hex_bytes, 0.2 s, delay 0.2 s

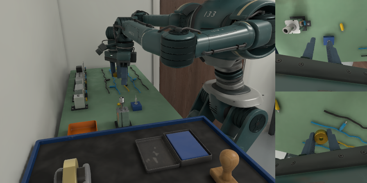R -119 326 1056, -1 100 1, -74 -2 68, 31. L -61 275 815, -6 100 0, 3 0 100, 30. Base. Camera 424, -1 37 93, 100 3 0

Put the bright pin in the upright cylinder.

800800800800800800FFF76A8B39038007D2802B92800800800
